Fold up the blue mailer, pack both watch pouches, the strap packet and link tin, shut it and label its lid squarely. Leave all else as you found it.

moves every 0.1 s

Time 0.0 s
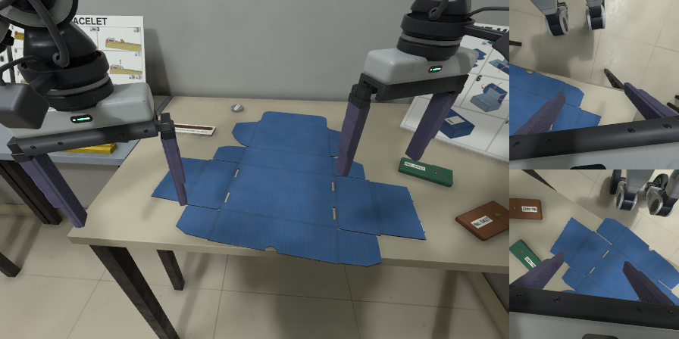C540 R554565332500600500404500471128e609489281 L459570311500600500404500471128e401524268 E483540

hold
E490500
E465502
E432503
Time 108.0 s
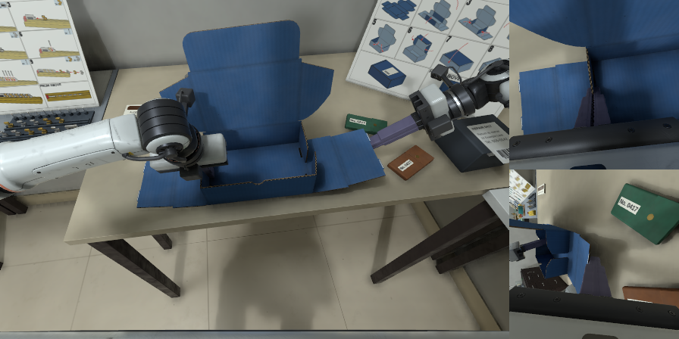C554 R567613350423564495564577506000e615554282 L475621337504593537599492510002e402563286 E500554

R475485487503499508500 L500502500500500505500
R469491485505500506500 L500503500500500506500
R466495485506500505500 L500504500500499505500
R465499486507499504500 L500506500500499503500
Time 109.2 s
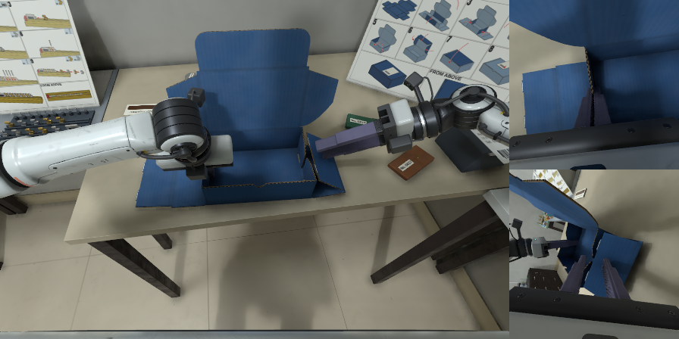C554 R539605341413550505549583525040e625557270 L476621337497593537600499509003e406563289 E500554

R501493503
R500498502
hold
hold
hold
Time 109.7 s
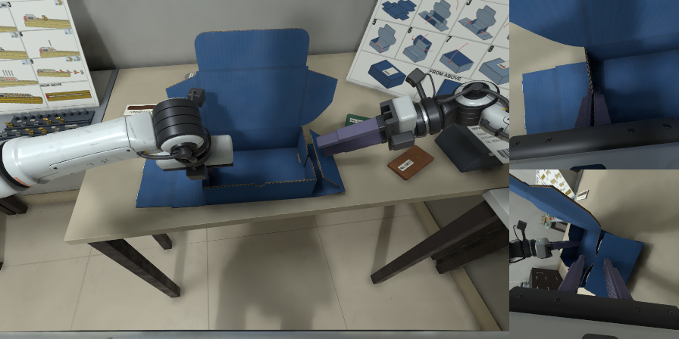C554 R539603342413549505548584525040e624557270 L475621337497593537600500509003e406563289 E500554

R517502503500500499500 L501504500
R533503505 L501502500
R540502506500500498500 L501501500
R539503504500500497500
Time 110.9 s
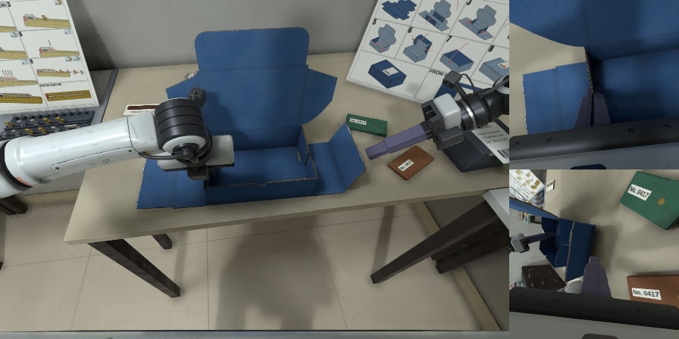C554 R568614344423563496563577510000e623554273 L476621337496593537600500510002e407563289 E500554

R488512499
R496504500498500498500
hold
hold
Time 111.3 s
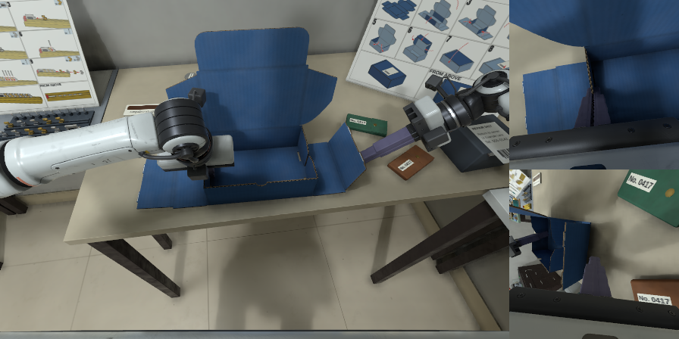C554 R565617344426567493567574506000e621554276 L476621337496593537600500510002e407563289 E500554

R495502500 L500501500500500499500
R490505501 L500501500500500497500
R487506501501499500500 L499501500500500495500
R487505502 L499501500500500495500
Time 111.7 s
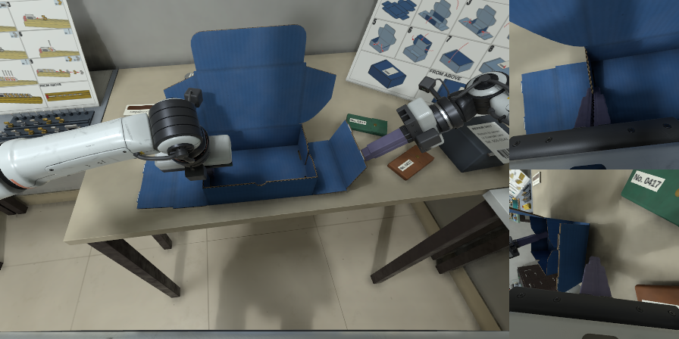C554 R561618344426567493567574507000e620555276 L476621337500593537599496510002e404563288 E500554

R488505502 L499501500500500495500
R488505501500499501500 L500501501500500496500
R487503499 L500501501500500497500
R487501499500500500500
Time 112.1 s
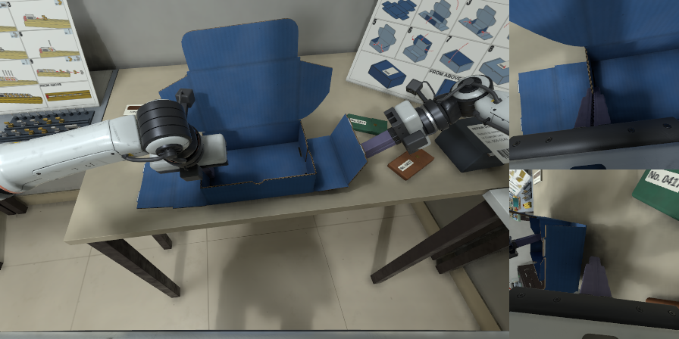C554 R556620344426566492566575508000e618557278 L476621337505593538599491510002e402564286 E500554

R487501499
R487500499
R491495499501500502500 L500501500499500501500
R495490499503500504500 L500501500499500503500
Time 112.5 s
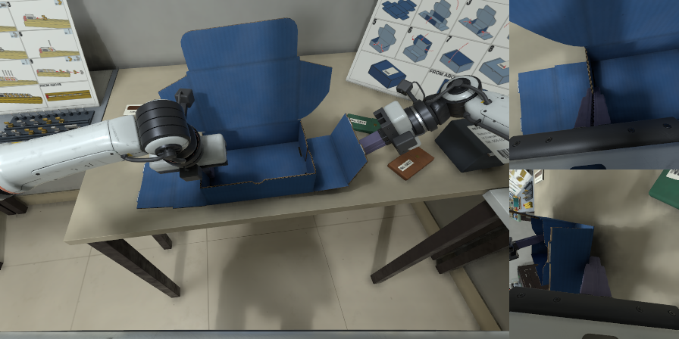C554 R550619344425566493566575508000e618557278 L476621337504593538599491510002e402564286 E500554

R495488500504500505500 L500502500499500505500
R493487500505500505500e507497493 L500503500499500506500
R491487499507500506500e508497493 L500504500499500505500
R488488499508499506500 L499506500499499504500
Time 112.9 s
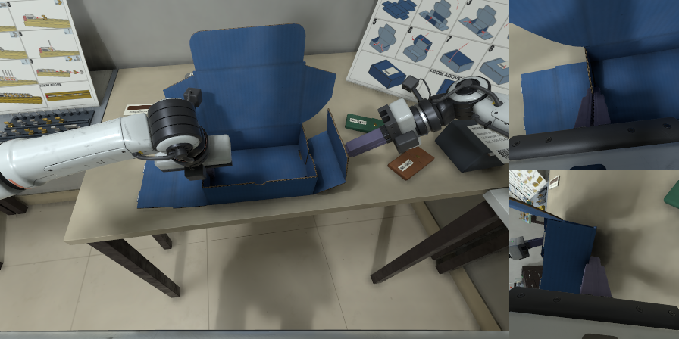C554 R547614344420561498560579515000e621556275 L476621337499593537600497509002e405563288 E500554

R485490498507499505500 L499506500499499504500
R481492498507499505514
R480496498506499504512
R481497498505500503536
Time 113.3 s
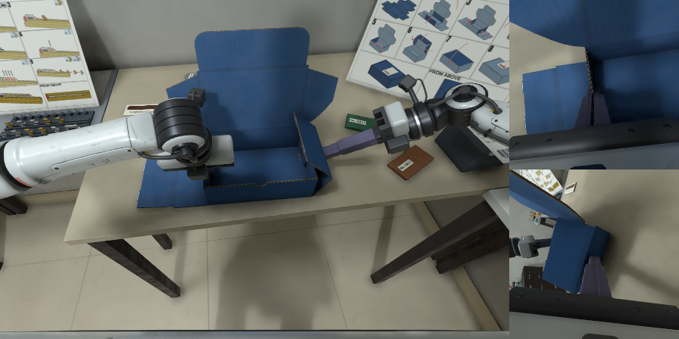C554 R540611343417555503554580524000e622558272 L476621337497593537600500509003e406563289 E500554

R489492499503499504500
R500485501501498506500
R504483503499498505500
R502487504499499503504
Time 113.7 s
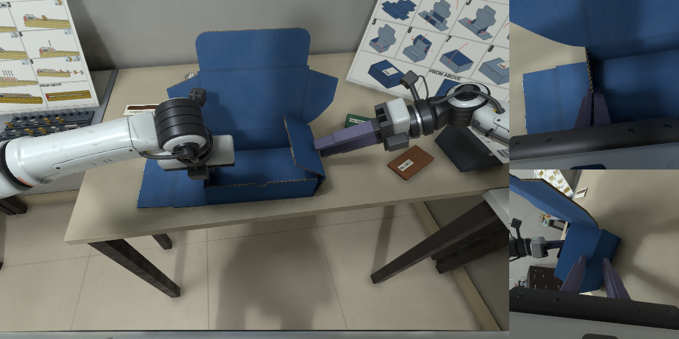C554 R538605343413549503548583527036e622558272 L476621337496593537600500510003e407563289 E500554

R500493503
R499498501
R491499500
R484498499
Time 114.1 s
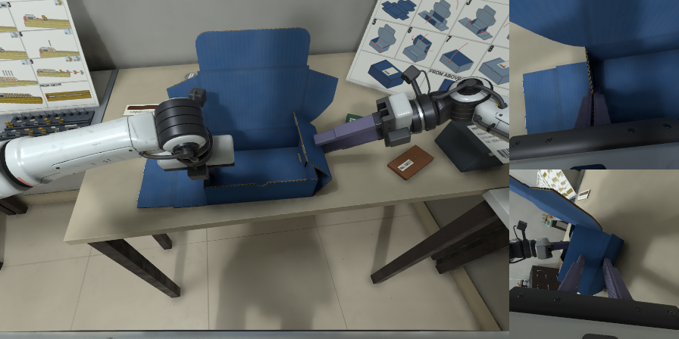C554 R537603343413548503547584527040e622558272 L476621337497593537600500510002e407563289 E500554

R488498499
hold
R499501500
hold
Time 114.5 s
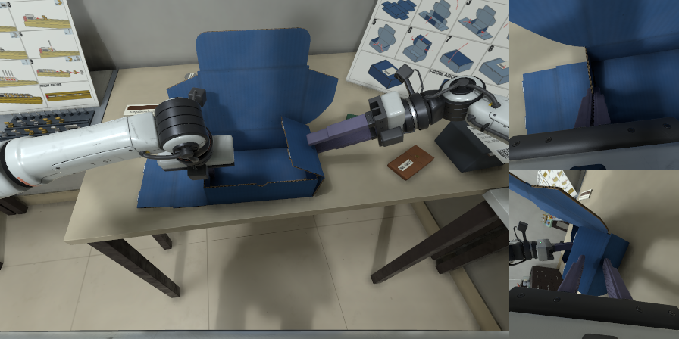C554 R534602343413549503548584527040e622558273 L476621337497593537600500510002e407563289 E500554

hold
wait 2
R499501500
hold
hold
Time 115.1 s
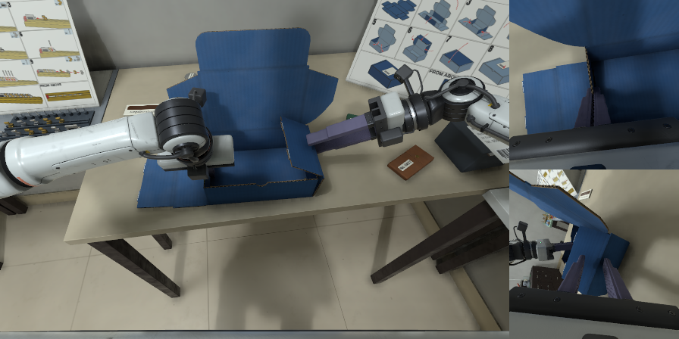C554 R534603343413548503547584527040e622558273 L476621337497593537600500510002e407563289 E500554

R496503499500502496500
R493505498501503491500
R494507498501504487500
R496509499501504485500
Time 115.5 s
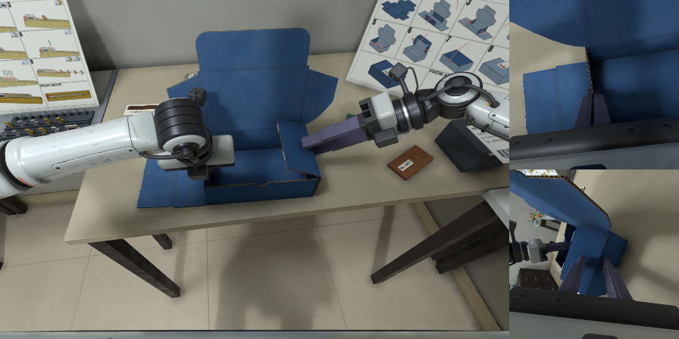C554 R532604342419559507558577526040e623554273 L476621337497593537600500510002e407563289 E500554

R497511500501503485500
R498512500501503485506
R498510500501504485500
R498509500501504484500
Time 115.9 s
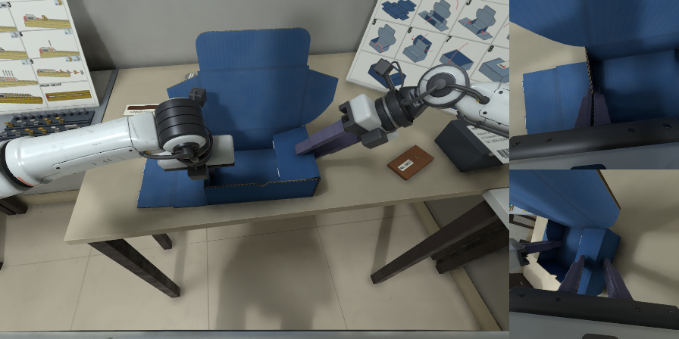C554 R530608342435575513576561523040e622549276 L476621337497593537600500510002e407563289 E500554

R498512499501504483500
R497516499501504482500
R499517500501505482500
R501517500502505482504
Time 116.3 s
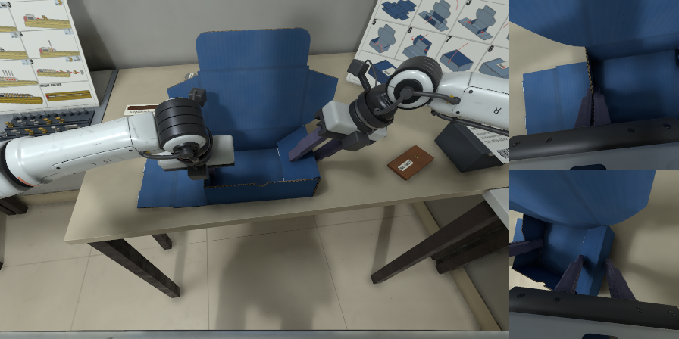C554 R529614342458589518590539519047e617544283 L476621337497593537600500510002e407563289 E500554

R504515500502504482500e479490520
R505513500501504482500
R507510501501505482500
R507508501501505482500
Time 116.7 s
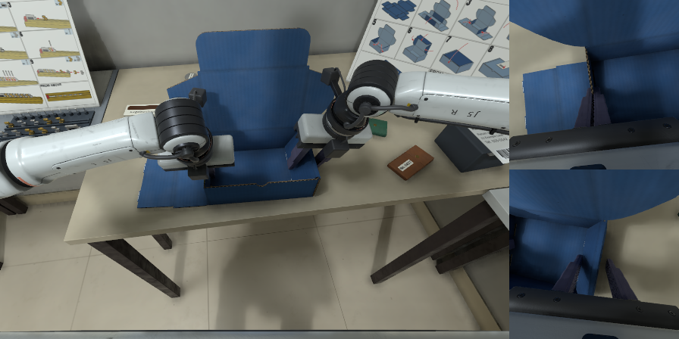C554 R531619341484596523598513513051e608541291 L476622337497593537600500510002e407563289 E500554

R505504501501503487500
R503501501501501493500
hold
hold
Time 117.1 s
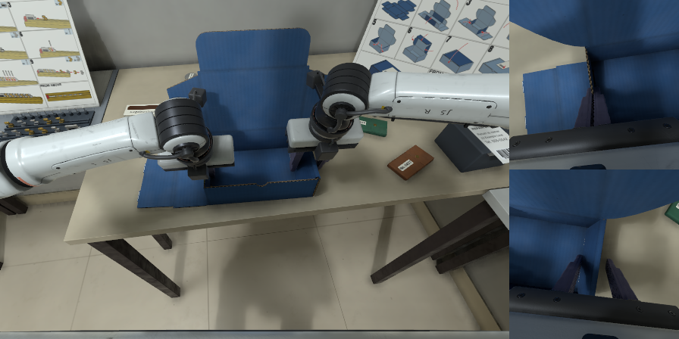C554 R533620341497597525599500510051e602539295 L476622337497593537600500510002e407563289 E500554

R500501501500500500460
R500501501500500500460
R500501500500500500460
R501501500500501499460
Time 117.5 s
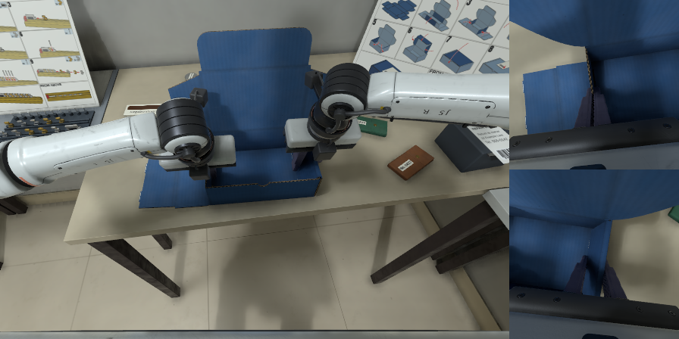C554 R532620341496597525599502510028e602540295 L477622337497593537600500510002e407563289 E500554

R506501501500501498471
hold
hold
hold
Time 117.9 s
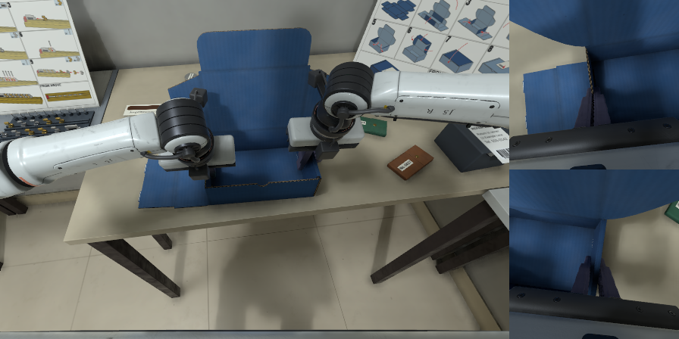C554 R533619342496597525600502510013e603539295 L476622337496593537600500510002e407563290 E500554

hold
hold
R498502500500500500497
hold
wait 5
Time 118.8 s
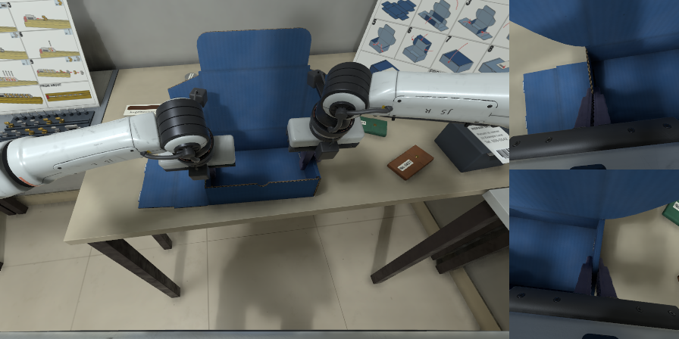C554 R533619342498597525600500510009e602539295 L476622337496593537600500510002e407563289 E500554

R497502500500500500515
hold
hold
hold
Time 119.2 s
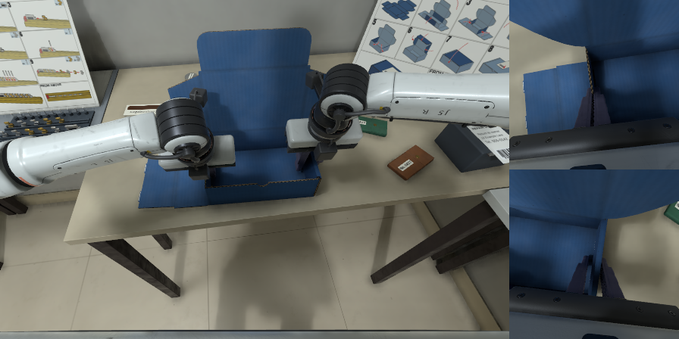C554 R533620341498597525600500510024e602539295 L476622337496593537600500510002e407563289 E500554

R500492502
R500478504
R500468506499499500500
R500465507
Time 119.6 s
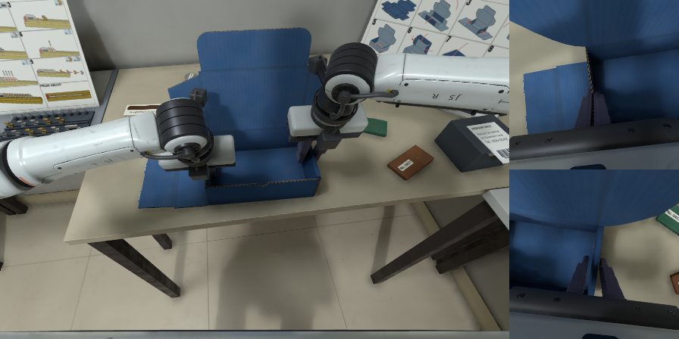C554 R533611343498597525599500510024e602536295 L476622337496593537600500510002e407563289 E500554

R502469506500501497500
R503478503501503491500
R505488501501503489500
R507496501501502491500
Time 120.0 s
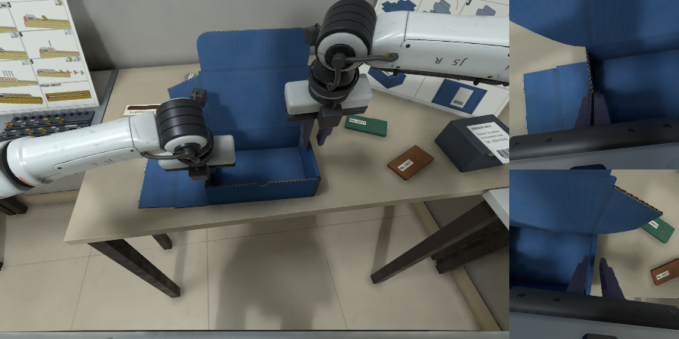C554 R534601344508596526599490507024e598529297 L476622337497593537600500510002e407563289 E500554

R507502502500501495500
R503506501
R500509500500500499500
R499509500
